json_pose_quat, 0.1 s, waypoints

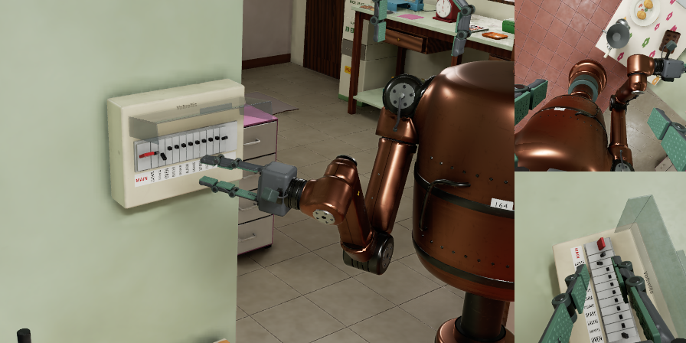R 518 -455 1369, 23 -97 5, -1 5 100, 37. L 428 -61 1686, 0 0 -100, 0 -100 0, 138. Camera 1674 507 2005, -75 -54 -39, -60 80 3
{"right": {"position": [0.518, -0.455, 1.369], "rotation": [0.721, 0.683, 0.080, 0.084], "gripper": 0.037}, "left": {"position": [0.428, -0.061, 1.686], "rotation": [0.000, -1.000, 0.000, 0.000], "gripper": 0.138}}

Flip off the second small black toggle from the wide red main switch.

{"right": {"position": [0.518, -0.417, 1.364], "rotation": [0.721, 0.684, 0.077, 0.082], "gripper": 0.077}}
